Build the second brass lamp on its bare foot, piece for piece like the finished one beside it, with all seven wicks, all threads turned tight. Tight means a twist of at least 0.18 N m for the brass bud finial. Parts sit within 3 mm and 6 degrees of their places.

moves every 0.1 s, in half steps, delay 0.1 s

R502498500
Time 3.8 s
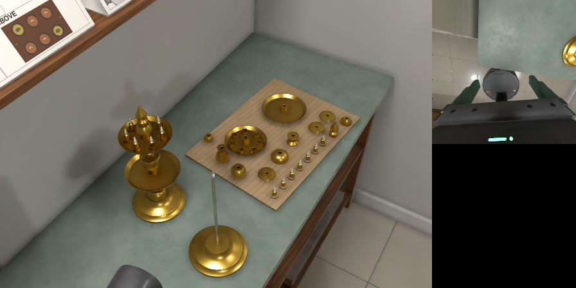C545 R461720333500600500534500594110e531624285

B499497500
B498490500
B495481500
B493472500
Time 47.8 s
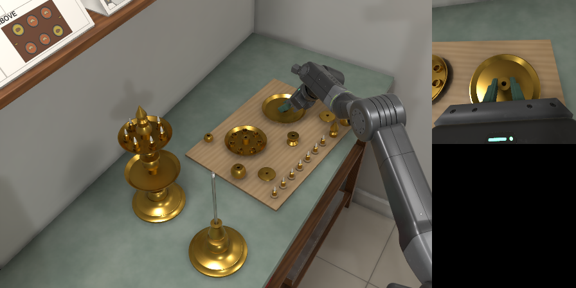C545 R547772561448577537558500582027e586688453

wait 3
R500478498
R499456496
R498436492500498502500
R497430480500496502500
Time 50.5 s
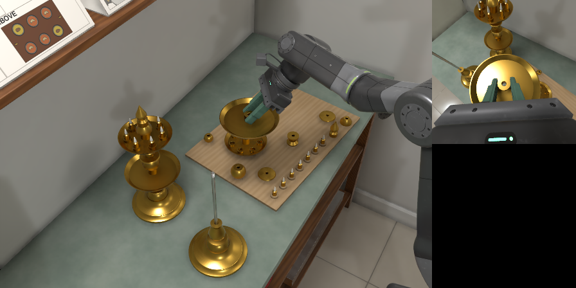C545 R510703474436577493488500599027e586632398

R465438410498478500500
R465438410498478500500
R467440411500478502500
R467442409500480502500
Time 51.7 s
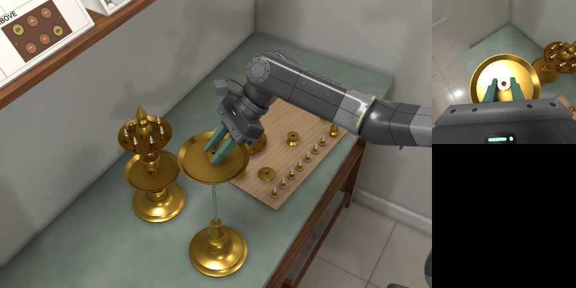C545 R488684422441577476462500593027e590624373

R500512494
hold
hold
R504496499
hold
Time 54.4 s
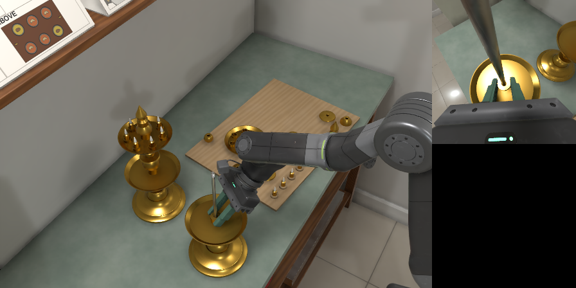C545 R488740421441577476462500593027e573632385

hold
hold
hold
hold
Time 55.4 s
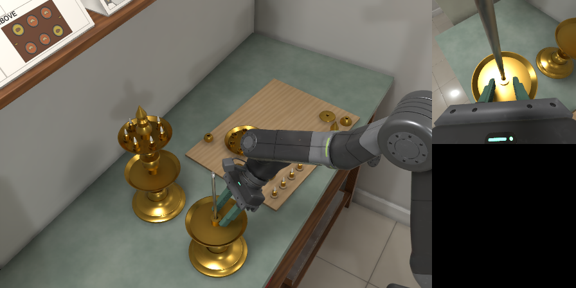C545 R492738423441577476462500593039e576631385

R551478547500502500500
R537494563500506500507
R519512576500508500500
R507524583500508500503
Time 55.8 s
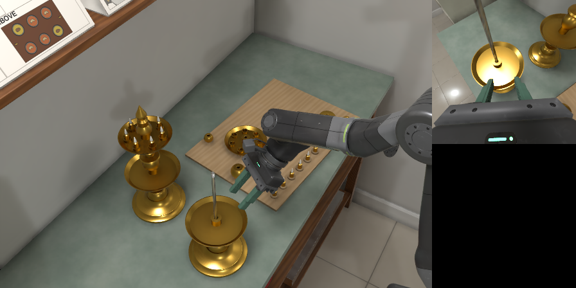C545 R503733433440577477464500593046e582630387

R501532591500508500500
R500534597500510500504
R501534601500512500500
R501534599502512500504
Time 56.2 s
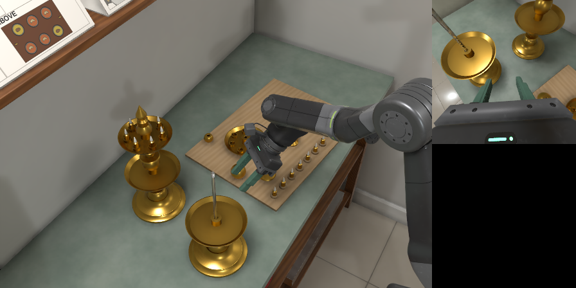C545 R504740454439577481471501596053e577637401

R500534597502512500500
R500534595500512500500
R501530578500510502500
R501526560502506501503
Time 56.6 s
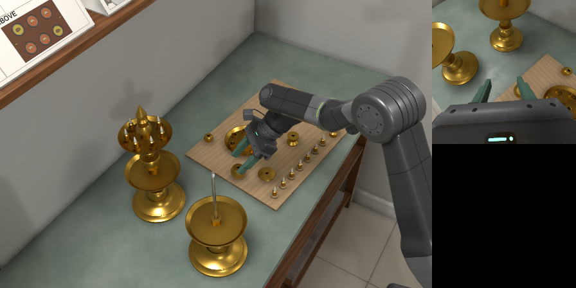C545 R504747474438577485478501598057e573647416

R501526535502504500500
R501528518502504500500
R500518506
hold
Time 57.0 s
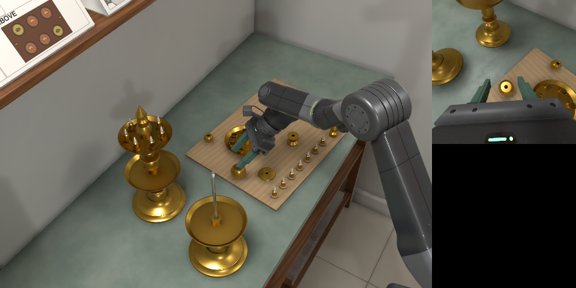C545 R504755486437577489483501598060e571654423

hold
hold
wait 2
R501496496
hold
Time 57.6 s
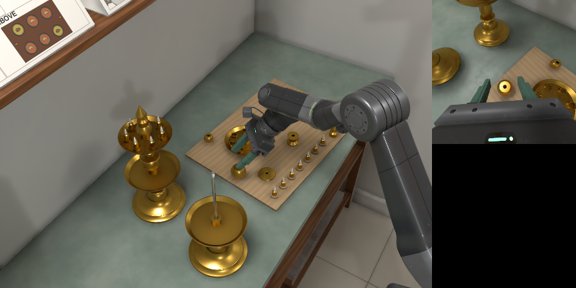C545 R504756486437577489483500599060e571654423

hold
hold
R501522498
R501546498
R500558498
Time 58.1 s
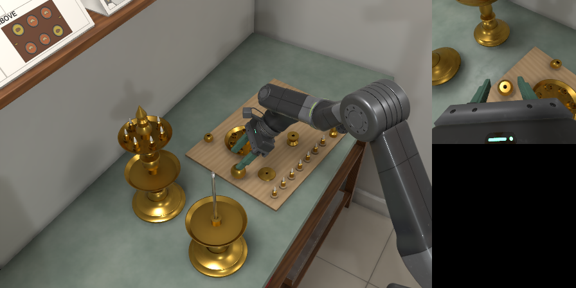C545 R504757486437577489483500599060e570655424

R500554498
R501542498
R501524498
R501508498
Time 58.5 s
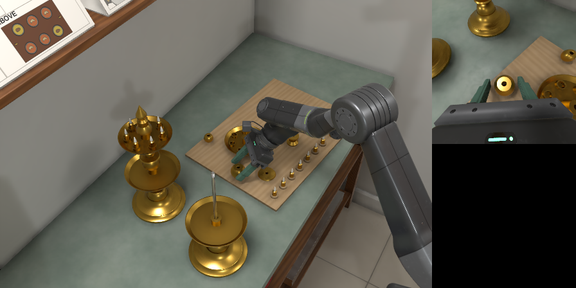C545 R504770486437577489483500599060e568661428

hold
hold
R501498498500500500460
R500498498500500500460
R500498500500500500460
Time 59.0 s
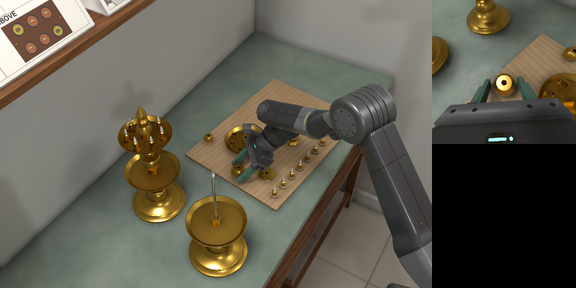C545 R504771486437577489483500599060e567661429

R501498498500500500460
R501500498500500500490
R501500498500500500490
R501498498500500500490
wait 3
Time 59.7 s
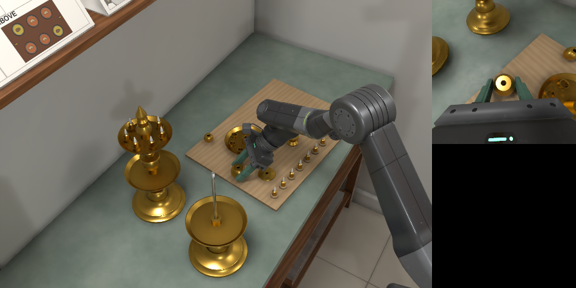C545 R504771486437577489483500599048e567662429

hold
R501480498
R501460498
R500436492502498501500
R498424484502496501500
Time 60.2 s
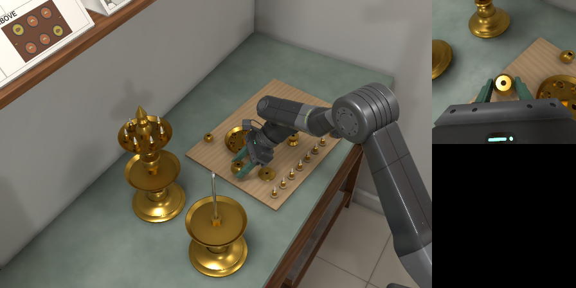C545 R504766486437577489483501599048e568659427

R494420469500492500500
R490422453498490500500
R488418443500488500500
R487414439500486500500
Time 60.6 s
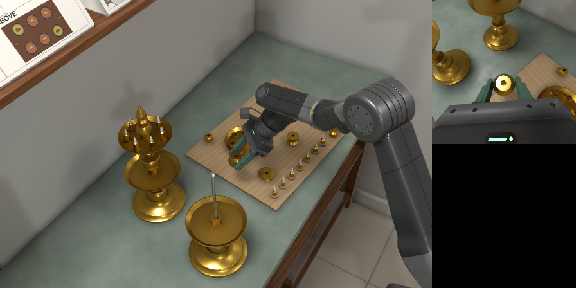C545 R502749478438577485477500597048e571650419

R486412438500484502500
R488412437500484502500
R488412437500484500500
R488412437500484500500
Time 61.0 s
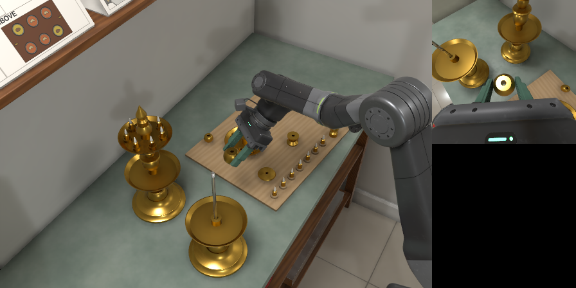C545 R499730465440577478466500594048e574641407

R486412438498484500500
R486412438498484500500
R486412438500486500500
R486412438500486502500
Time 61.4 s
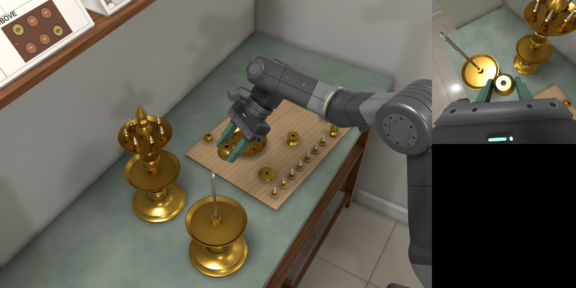C545 R495711451443577471455500589048e577634396

R488412437500484502500
R489414439500484500500
R489420441498486500500
R488428445498488500500
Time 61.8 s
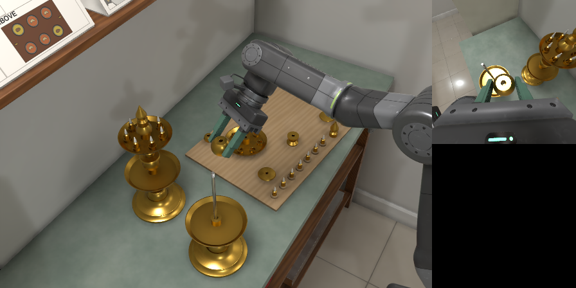C545 R492693437447577465445500583048e581630387

R489444447500490500500
R489462447500494502500
R491482449
R492500454
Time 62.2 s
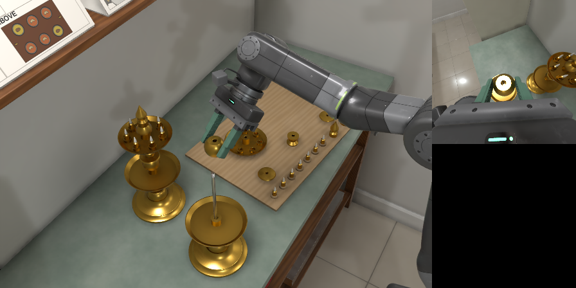C545 R489683426449577461440500580048e583628381

R494514470
R498522484500498500500
R500514494
hold
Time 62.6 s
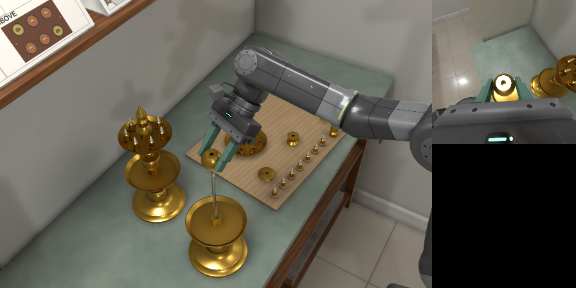C545 R488686420449577461439500579048e584627378

hold
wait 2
R504512499
R504524499
R502524500
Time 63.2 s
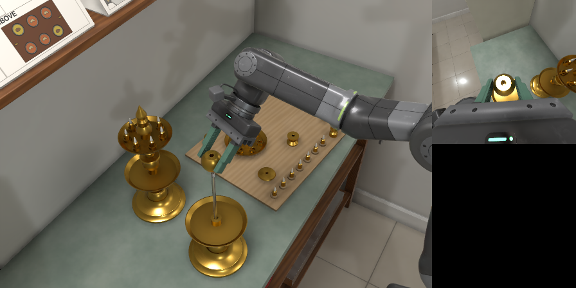C545 R488688420449577461439500579048e584627378

R501518498
R503520497
R504526499
R502546500
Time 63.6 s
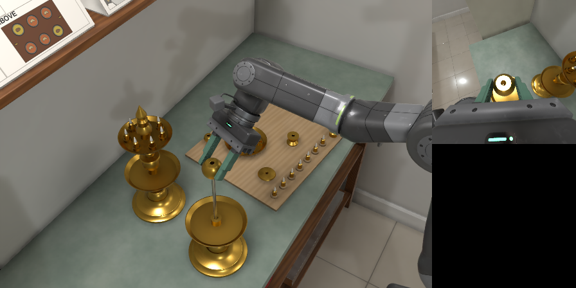C545 R488694420449577461439500579048e583627379

R502568500
R501580498
R503584497
R503584497
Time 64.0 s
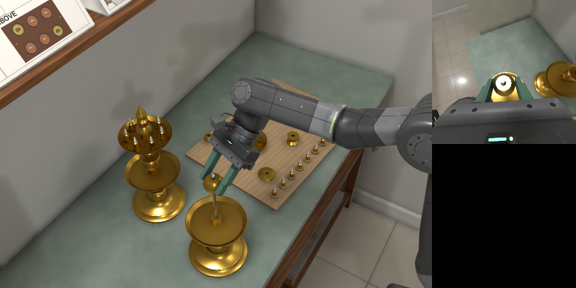C545 R488708420449577461439500579048e579629381

R504582499
R502574500
R502562500
R504542499
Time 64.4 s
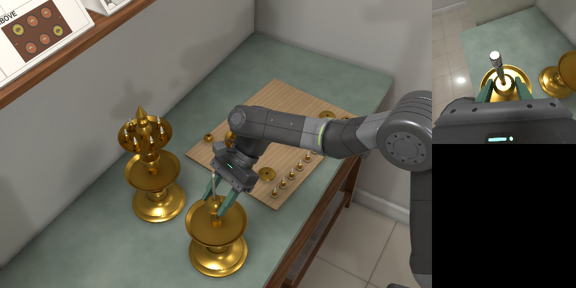C545 R488727420449577461439500579048e573632386

R503524497500500500513
R503510497
hold
hold
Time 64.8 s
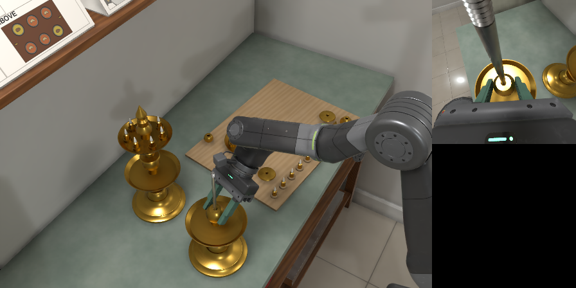C545 R488734420449577461439500579048e571634388

hold
hold
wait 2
R518486512
R537472525
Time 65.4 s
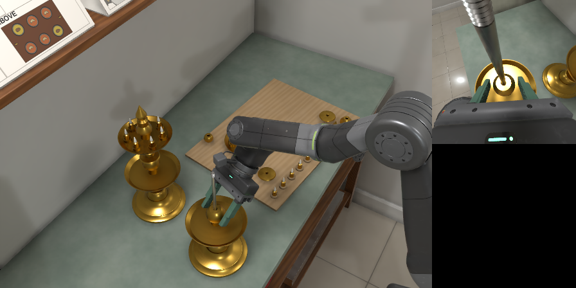C545 R488734420449577461439500579061e571634388

R554464540500502500500
R561464553500506500500
R558480566500514500500
R552500575500520500503
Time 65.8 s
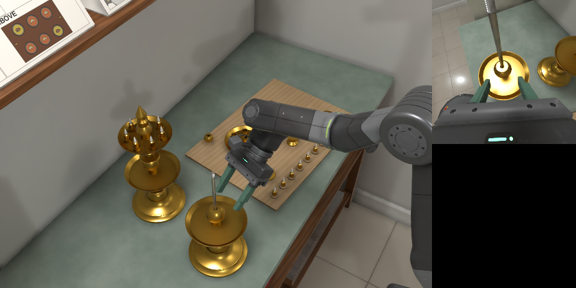C545 R498727429448577462441500581061e578632389

R546518583500528500500
R542528590500534500500
R542534592500538500500
R543534594502538500500
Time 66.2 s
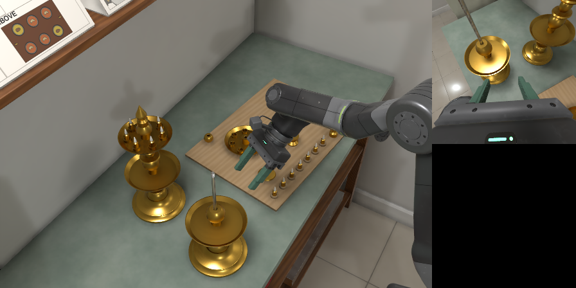C545 R508730445442576471456500590063e581633396

R543534594502538500500
R540536593502538500500
R539538589502536500500
R537540581502532500504
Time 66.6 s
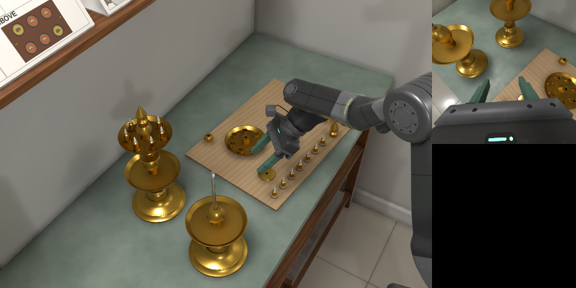C545 R518739469436576491487500599064e583636405

R531554564500526500500
R522564544500520500500
R512560524
R506544507502504500500
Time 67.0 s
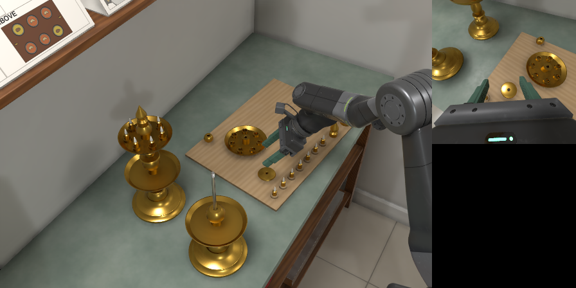C545 R525751485436577504507501600068e583643415

R502522501
hold
R501498498
hold
R501502498
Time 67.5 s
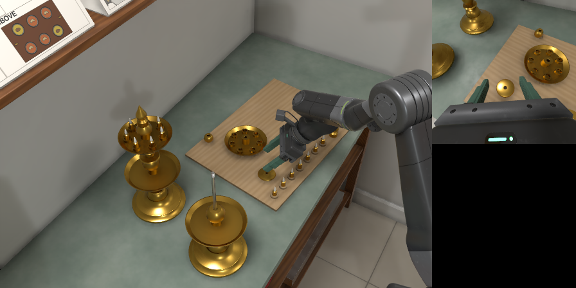C545 R526757486436577506509500600068e582645419

R501522498
R500544498
R500556498
R501556498
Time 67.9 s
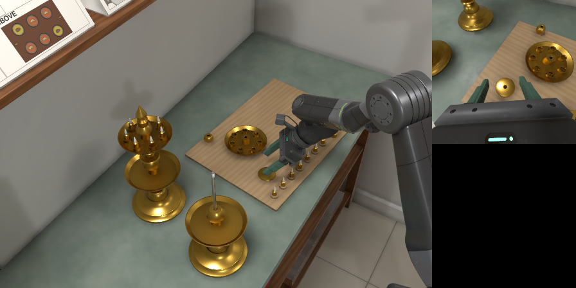C545 R526763486436577506509500600068e581648421

R501540498
R501524498
R501510498
hold
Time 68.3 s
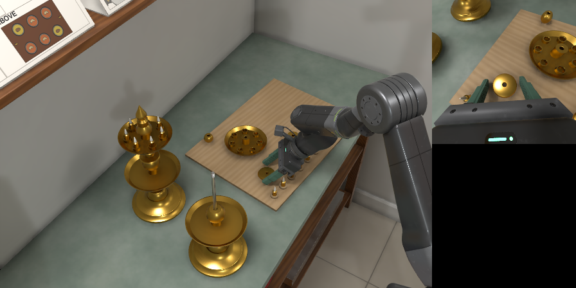C545 R526772486436577506509500600068e579653426

hold
R500498498500500500460
R500498498500500500460
R500498498500500500460
R501498498500500500460
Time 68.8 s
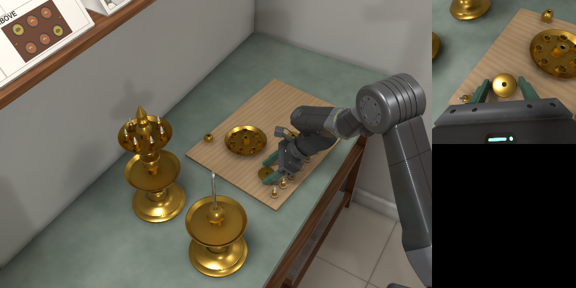C545 R525773486436577506509500600064e579653427

R501498498500500500490
R501498498500500500490
R501498498500500500490
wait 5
R501478498
R501458498
R498438492500498500500
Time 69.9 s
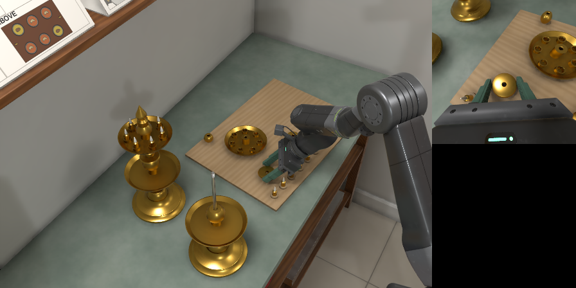C545 R526770486436577506509500600055e579652426

R492428484500494500500
R481426468500488502500
R474426453500482502500
R469420444500480500500
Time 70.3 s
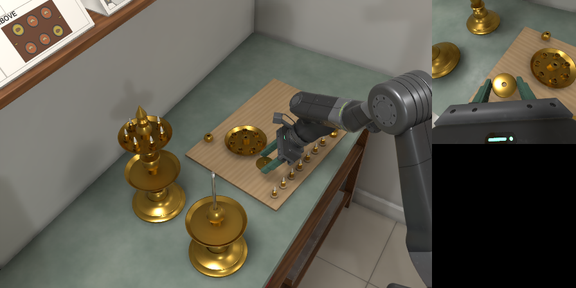C545 R523755481436576501502500600055e581645417

R468416438500478500500
R467414436500476500500
R467414436500476500500
R466414439500478500500
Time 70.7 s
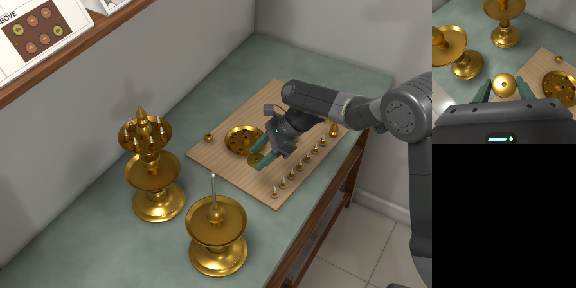C545 R515737468437577491485500599055e582637405

R466416439500478502500
R467416436499476502500
R467414436498476500500
R467414436500476500500
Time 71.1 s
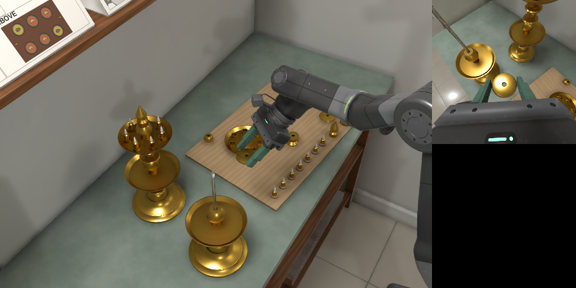C545 R507718454439577479468500595055e584631394

R468414438500476500500
R468414438500478500500
R468416438500478502500
R470420440499478502500
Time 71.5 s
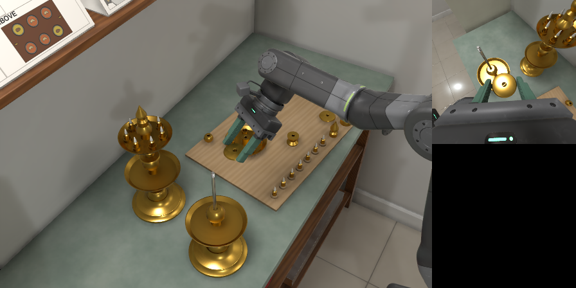C545 R501702442444577471454500589055e585628386

R472426445498480500500
R472444447500484500500
R472464445500490500500
R473484449
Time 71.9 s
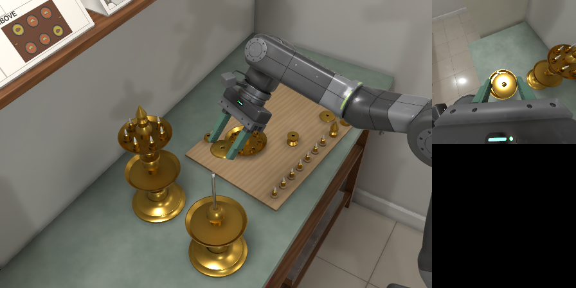C545 R493685429449577462440500580055e584627381

R476498456
R484514471
R494524483
R499516494
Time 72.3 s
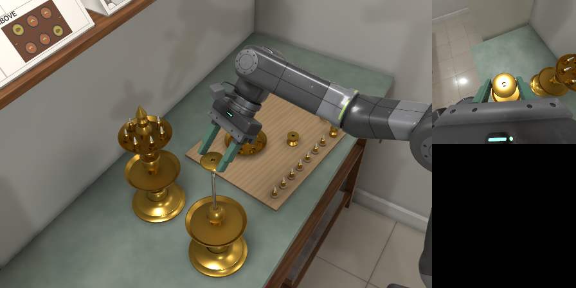C545 R488686421449577461440500580055e584627378

R501504498
R503498497500498502500
hold
R502496500500500500500
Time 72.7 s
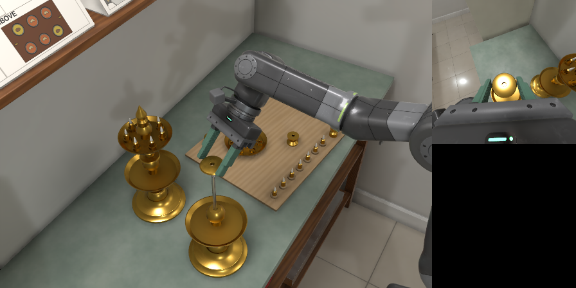C545 R488688420449577461439500579055e584627378

hold
hold
R501514498
R502528500
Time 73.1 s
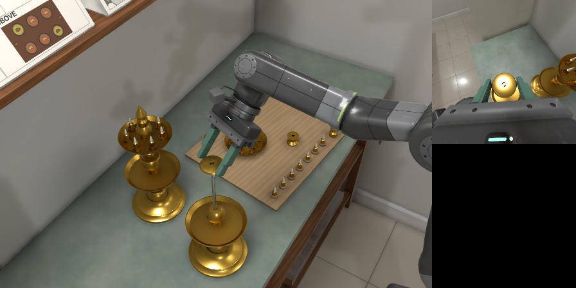C545 R488689420449577461439500580055e584627378

R502526500
R502518500
R501520498
R503530497
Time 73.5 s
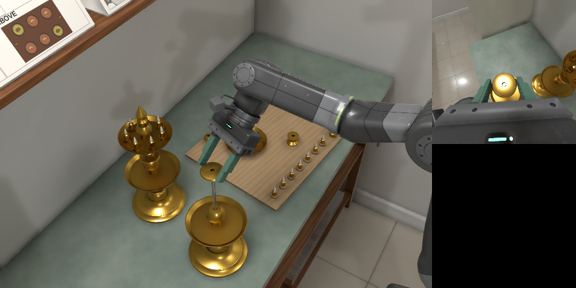C545 R488695421449577461439500579055e583627379

R503550497
R502568500
R502582500
R501586498
